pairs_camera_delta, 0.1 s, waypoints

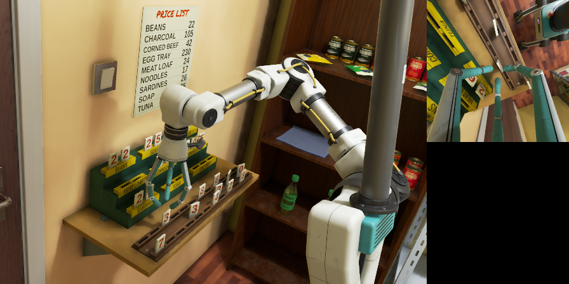R -130 163 1072, -17 89 43, 2 44 -90, 28, tips 0 -20 199, 18 11 200, -18 10 199. Base. Camera 711, 17 -89 -43

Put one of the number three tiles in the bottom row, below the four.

position x=+0 y=+14 z=+5 rotation rx=-0.3 ry=+0.0 rz=+0.0 grip=-1 thumb thumb_x=+0 thumb_y=+0 thumb_z=+0 index index_x=+0 index_y=+0 index_z=+0 middle middle_x=+1 middle_y=-1 middle_z=+0 | base forward=+0 left=+1 turn_left=+0.0
